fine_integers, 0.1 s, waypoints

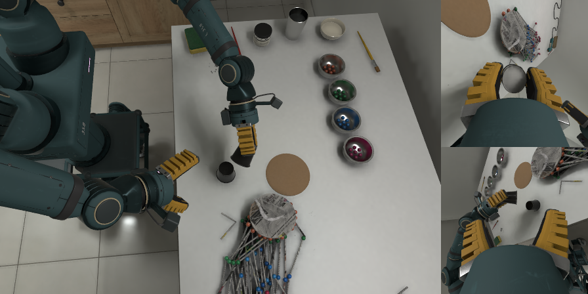R 477 -340 278, 71 31 -63, -30 -68 -67, 77. L 632 -229 158, 12 -79 -60, -26 -61 75, 38. Camera 527 -518 896, 4 37 -93, 100 -9 1
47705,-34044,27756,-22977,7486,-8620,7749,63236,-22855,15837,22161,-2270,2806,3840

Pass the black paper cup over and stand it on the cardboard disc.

48874,-32770,27232,-22300,8287,-8167,7597,63531,-22030,16193,21850,-1235,2382,3630
